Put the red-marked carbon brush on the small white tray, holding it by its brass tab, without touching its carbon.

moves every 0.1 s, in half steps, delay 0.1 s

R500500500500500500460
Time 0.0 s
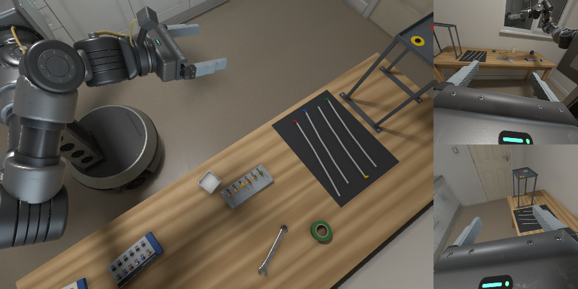C568 R494598348584529545549490414110e421600262 L436628481541507409409510460110e346644539

R501504498502502501460
R504512493502508504460
R510526488506516506460
R516540482508524510460e510476511
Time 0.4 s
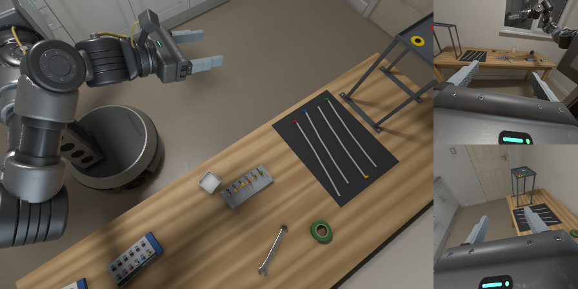C568 R495599347585530544548492413076e421600262 L436628481541507409409510460110e346644539

R521552478510532514460e506452513
R521558475509534515467e506434520
R521560475512536515500
R522560474512536515500
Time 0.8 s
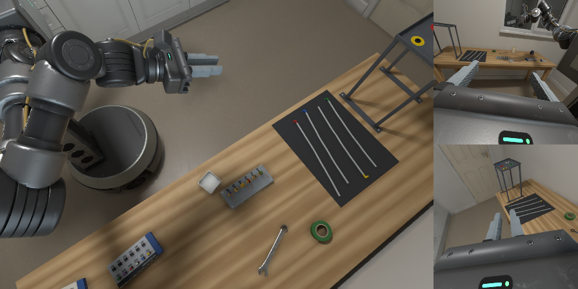C568 R499610342590536526528502404014e422592265 L436628481541507409409510460110e346644539

R523562472512536515500
R522562474511536516500
R520562472511536516500
R519560474511536516500
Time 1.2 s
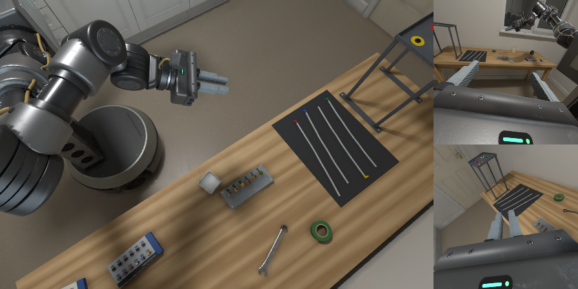C568 R504622337590544507502511401014e427577273 L436628481541507409409510460110e346644539

R519560474512536515500
R519562474512536515500
R517562473514538516500
R517562473512538518500
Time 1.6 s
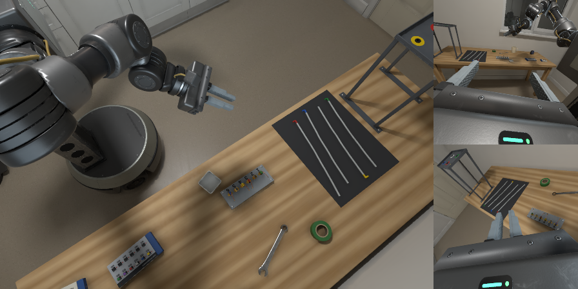C568 R508634332584553489476518405014e435565288 L436628481541507409409510460110e346644539

R516560475511536516500
R516562475511536516500
R516560475512536515500
R515560474512536515500
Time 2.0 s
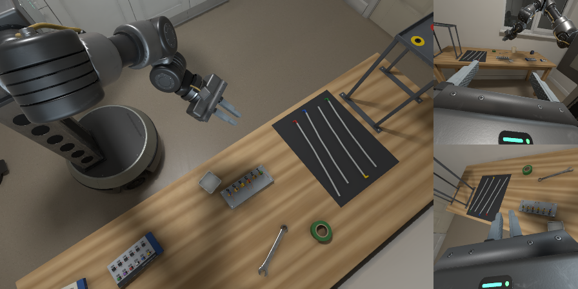C568 R511647327573563474451521415014e445562300 L436628481541507409409510460110e346644539

R515560474512536515500
R513560475514536516500
R513560475514536516500
R512560474511536516500
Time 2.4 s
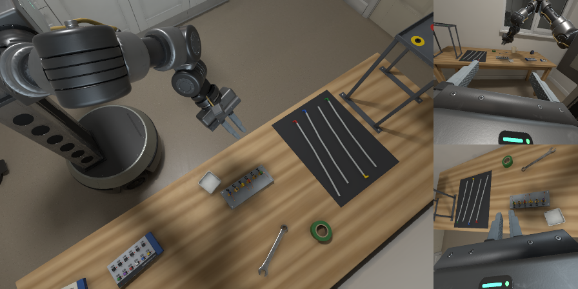C568 R514659322558573463430521432014e452566307 L436628481541507409409510460110e346644539

R513562473511536516500
R516564472512534515500
R518572464512534515500
R519582455510532514500
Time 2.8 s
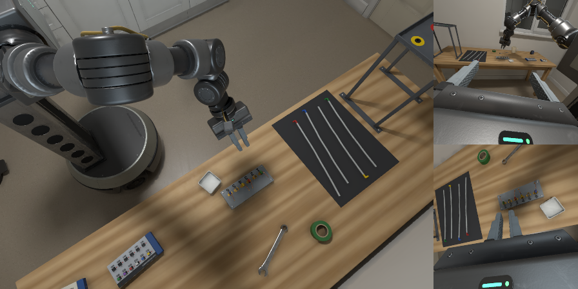C568 R517671317539581457413517453014e459573312 L436628481541507409409510460110e346644539

R520582454508524510500
R520572458506514506500
R514550466
R507532478
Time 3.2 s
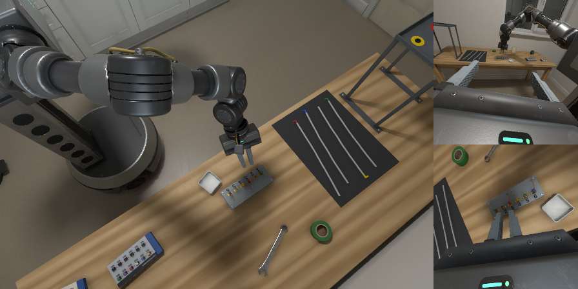C568 R521687308527586456406513467014e465584313 L436628481541507409409510460110e346644539

R503514488
hold
R501500498
hold
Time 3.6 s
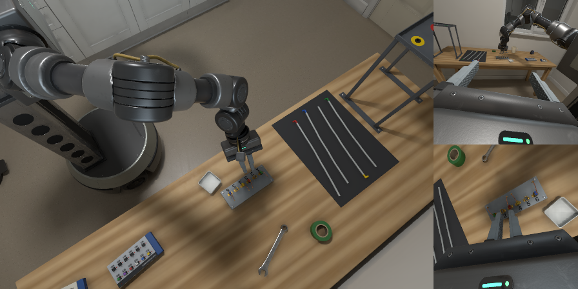C568 R522690306527586456407513467014e466588312 L436628481541507409409510460110e346644539

hold
R501508491
R504518479
R509532463
R512540455
R512540460
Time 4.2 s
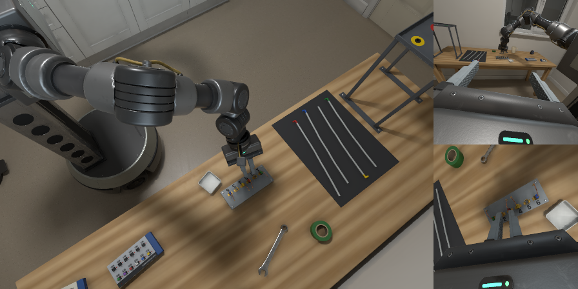C568 R523693302527586456406513467014e466590311 L436628481541507409409510460110e346644539

R509534470
R509528482
R509524487
R505520489
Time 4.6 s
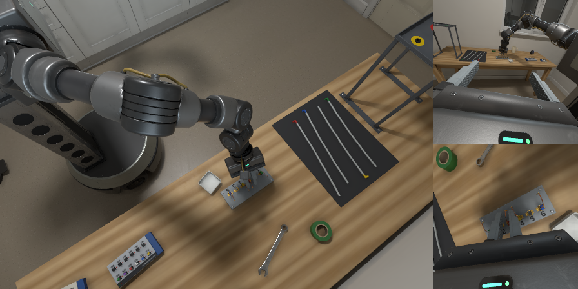C568 R525700296527586456406513467014e467596309 L436628481541507409409510460110e346644539

R504518491
R503510495
hold
hold
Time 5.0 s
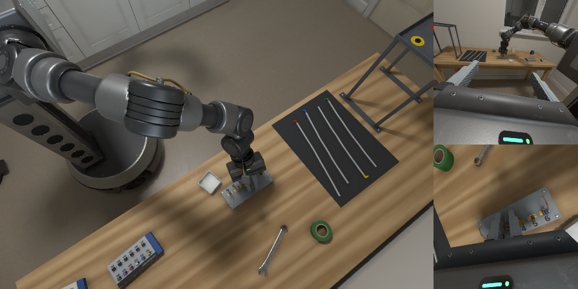C568 R526704294527586456407513467014e468599310 L436628481541507409409510460110e346644539

hold
hold
hold
R500500500500500500497
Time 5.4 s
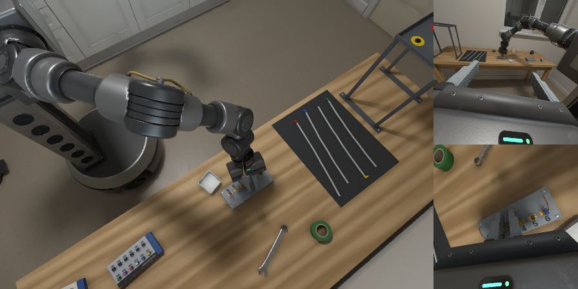C568 R526704294527586456407513467014e468599310 L436628481541507409409510460110e346644539

hold
hold
R500498500500500500497
hold
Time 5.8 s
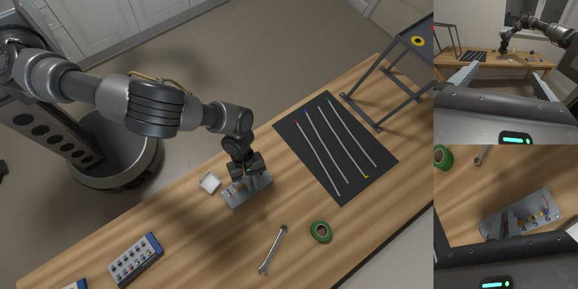C568 R526704294527586456407513467011e468599310 L436628481541507409409510460110e346644539

R500500500500500500497
hold
hold
R500498500500500500507
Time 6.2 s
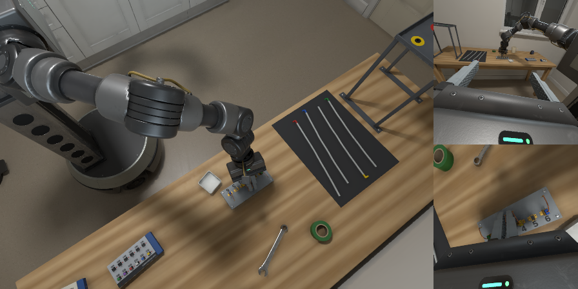C568 R526704294527586456407513467005e468599310 L436628481541507409409510460110e346644539

R499494502
R498490503
R497482505
R496474507
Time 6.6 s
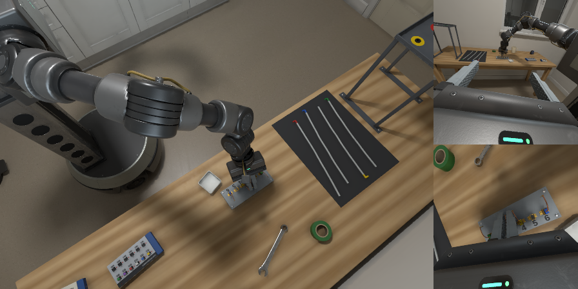C568 R526703294527586456407513467005e468598309 L436628481541507409409510460110e346644539

R495468511
R494466517
R491466521
R494464520
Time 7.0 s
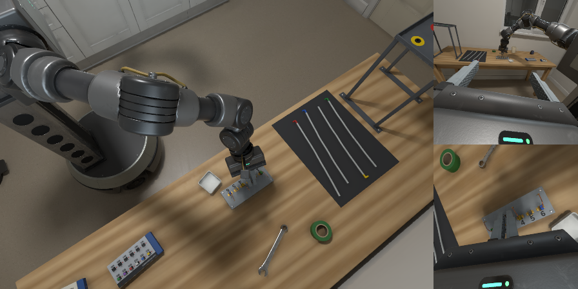C568 R525696297528586457407513467005e466594309 L436628481541507409409510460110e346644539

R492456512500498500500
R491444506499496502500
R477442502498486503500
R461448501497474505500
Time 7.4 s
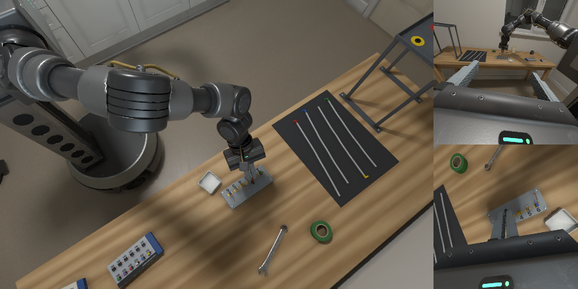C568 R524687299528586457407513465005e464588308 L436628481541507409409510460110e346644539

R445466500497466508500
R435484501496462509500
R432500502496460509500
R430508502496460509500
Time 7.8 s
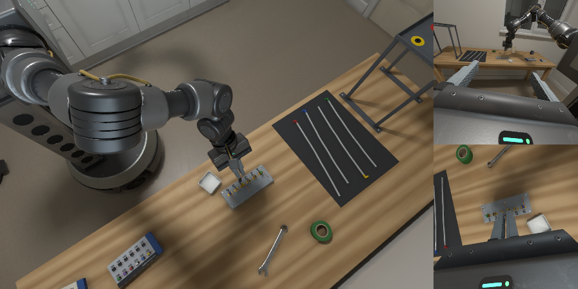C568 R512681299534586462418507444005e455582297 L436628481541507409409510460110e346644539

R432516502497462508500
R432526502497462508500
R440540502497468508500
R450550501498478506500
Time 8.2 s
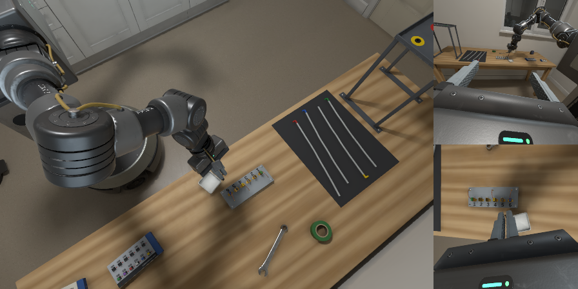C568 R499685299538588470435502424005e445583285 L436628481541507409409510460110e346644539

R466546502498488503500
R478534500
R490518501
hold
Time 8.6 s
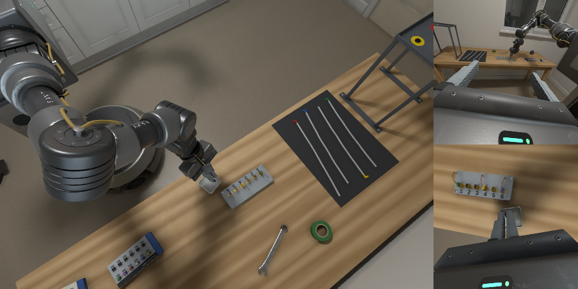C568 R493693299538588472441500419005e444588281 L436628481541507409409510460110e346644539

hold
hold
hold
hold
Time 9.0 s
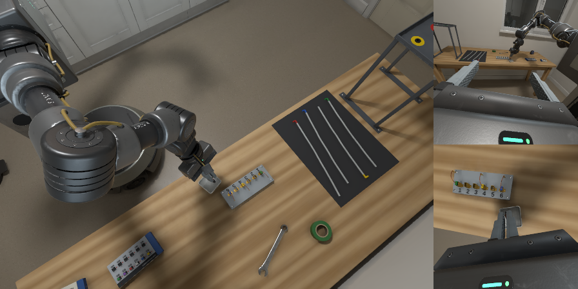C568 R493693300538588472441500419005e444589280 L436628481541507409409510460110e346644539

hold
hold
R500510500
R500518500
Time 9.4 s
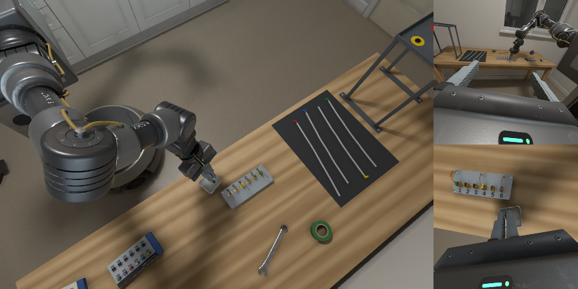C568 R493693300538588472441500419005e444589281 L436628481541507409409510460110e346644539

R498524499
R497524501
R494524501
R492522502
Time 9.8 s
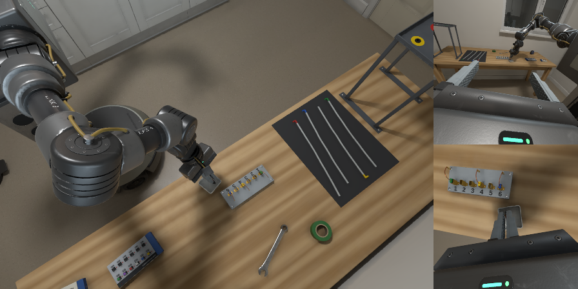C568 R492698300538588472441500419005e445593280 L436628481541507409409510460110e346644539

R488518504
R484516506
R481514507
R481512507
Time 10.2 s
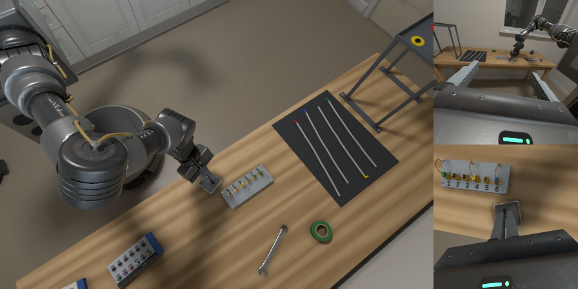C568 R490702300538588472441500419005e445597279 L436628481541507409409510460110e346644539

R482510505
R485508505
R489506502
hold
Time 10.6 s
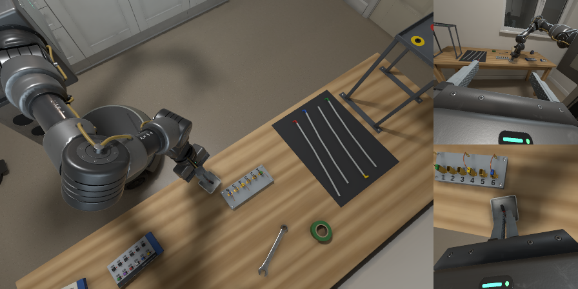C568 R487704301539588472441500419005e446599279 L436628481541507409409510460110e346644539

hold
hold
R500500500500500500525
hold
hold
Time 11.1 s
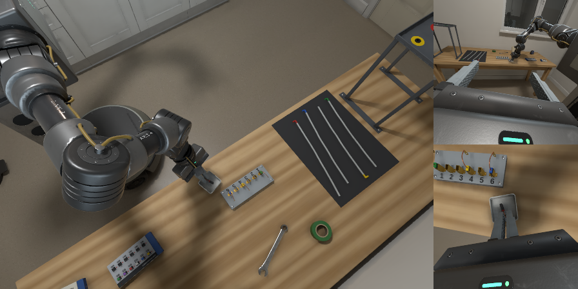C568 R486704301538588472441500419007e446599279 L436628481541507409409510460110e346644539

hold
R500496500
R499488502
R496476502
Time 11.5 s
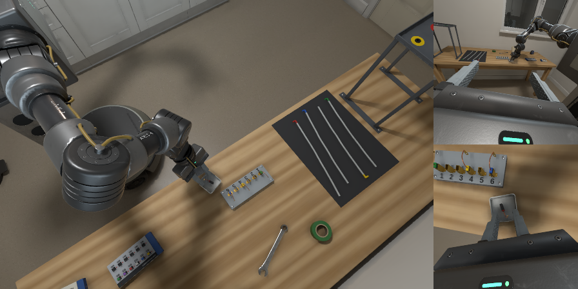C568 R486704301538588472441500419030e446599279 L436628481541507409409510460110e346644539

R490454508
R481434514
R473420520
R465420525e486412529
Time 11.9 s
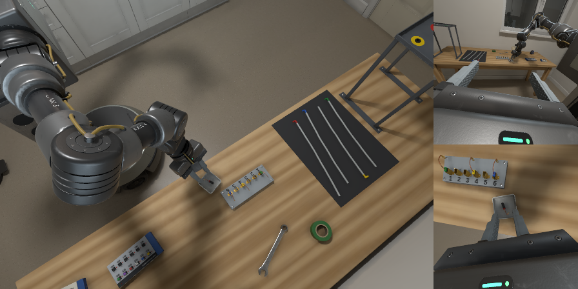C568 R485698302539588472441500419030e445590281 L436628481541507409409510460110e346644539

R465430525e488422533
R470444521e487438527
R480464516e491460518
R487480509
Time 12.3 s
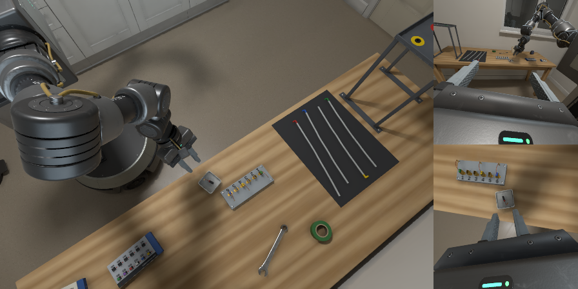C568 R478682307539588472441500419030e442575286 L436628481541507409409510460110e346644539

R495490504
hold
hold
hold
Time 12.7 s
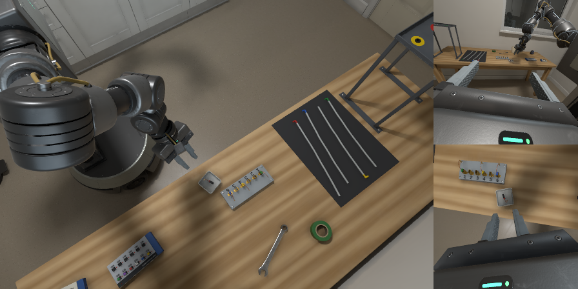C568 R476679309538588472441500419030e441572288 L436628481541507409409510460110e346644539

hold
hold
hold
hold
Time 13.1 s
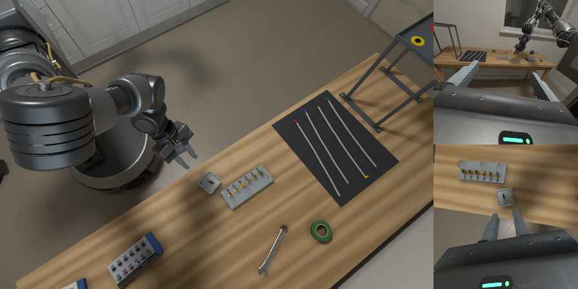C568 R476679309538588472441500419030e441572288 L436628481541507409409510460110e346644539

hold
hold
hold
hold
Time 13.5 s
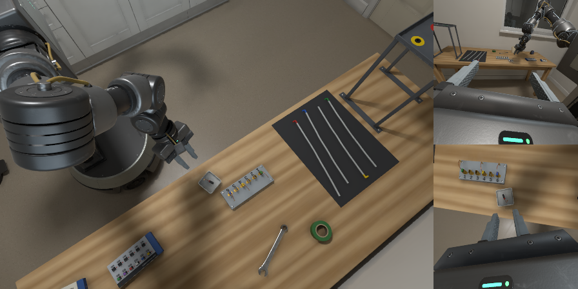C568 R476679309538588472441500419030e441572288 L436628481541507409409510460110e346644539

done
